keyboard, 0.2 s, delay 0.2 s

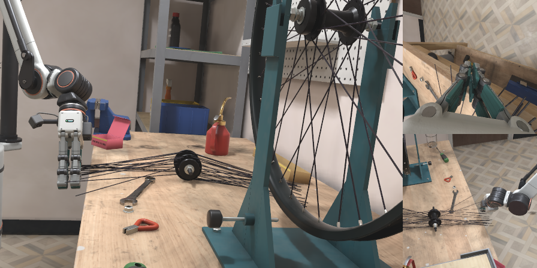R -275 279 941, 17 80 -57, -11 59 80, 5. Camera 275, 1 15 99, 100 -10 0

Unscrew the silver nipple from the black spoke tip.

> a2 f1 s1 x5
